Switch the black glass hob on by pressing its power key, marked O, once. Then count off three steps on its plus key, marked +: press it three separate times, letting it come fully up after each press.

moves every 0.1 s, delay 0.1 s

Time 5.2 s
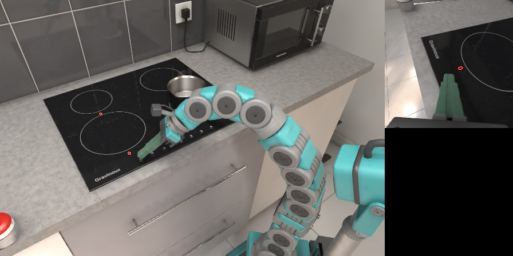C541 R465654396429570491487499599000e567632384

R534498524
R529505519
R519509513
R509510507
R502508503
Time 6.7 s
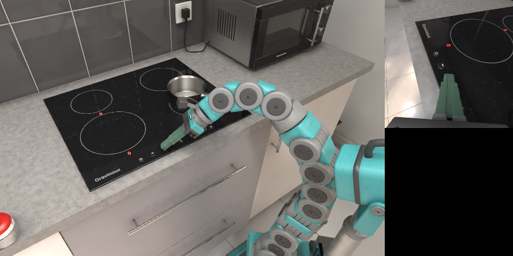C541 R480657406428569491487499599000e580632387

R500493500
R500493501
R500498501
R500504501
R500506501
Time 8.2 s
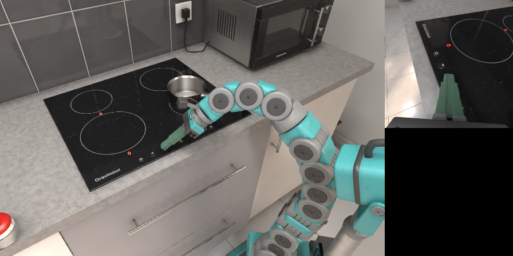C541 R480657406429569491487499599000e580632387

R500493501
R500498501
R500504501
R500506500
R500503500
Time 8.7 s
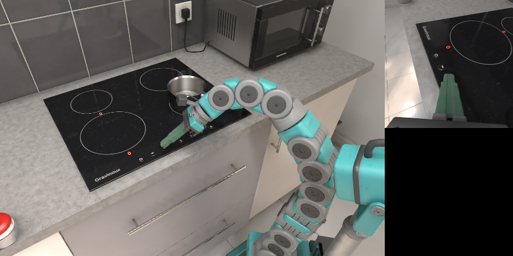C541 R480655406429570491487499599000e579631388

R500501501
R500502501
hold
R500502501
R500503501
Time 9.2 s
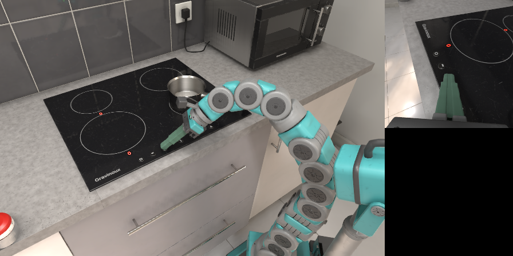C541 R480657406429570491487499599000e580632387

hold
R500497501
R500492501
R500492501
hold
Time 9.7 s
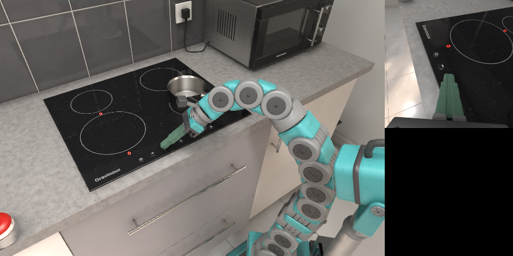C541 R480655406429569491487499599000e579632388

hold
hold
R503490501500500501540
R506480501499500503540
R512474502499500505540
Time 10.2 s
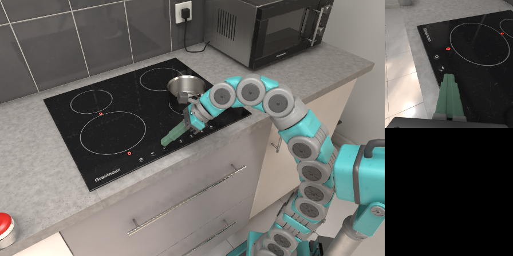C541 R481651406428569491487499599000e579631388

R517471503499500507540
R520470503499500507540
R520474504499500507540
R516482503499500505540
R512488502499500504540
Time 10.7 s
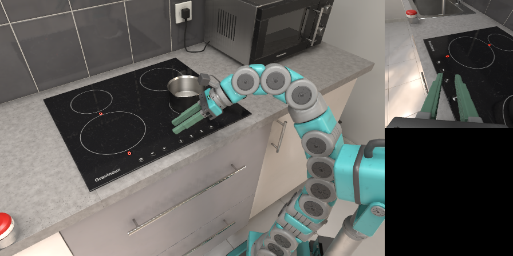C541 R490637407420559490487500599030e588630390

R506494501500500502540
R502498500500500500536
hold
R500501501500500500500
hold
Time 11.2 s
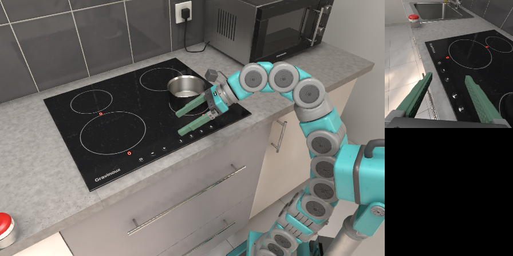C541 R493635408419557490487500599075e591630390

R500500501
hold
hold
hold
hold
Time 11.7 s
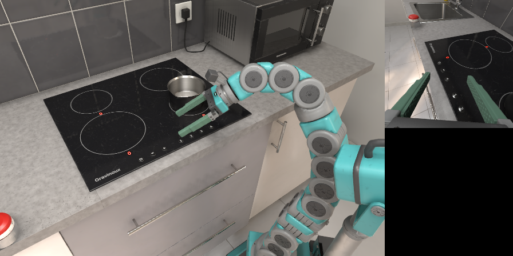C541 R493635408419557490487500599080e592630390

hold
hold
hold
hold
hold
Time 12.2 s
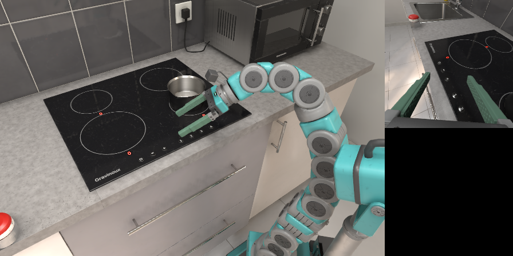C541 R493635408419557490487500599080e592630390

done
